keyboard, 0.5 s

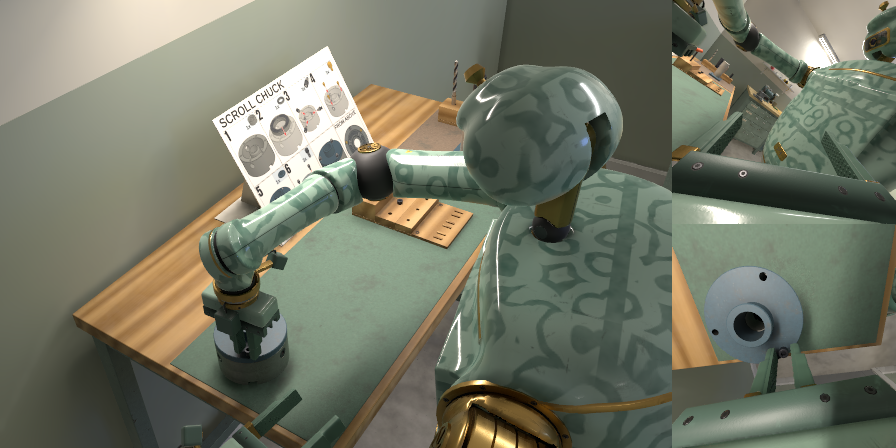R -163 810 710, 0 100 0, 89 0 -46, 20. L -49 722 520, 73 -21 65, 51 -47 -72, 110. Base. Camera 897, -1 62 79, 100 2 0

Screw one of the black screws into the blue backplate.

R> r1 s1 q60
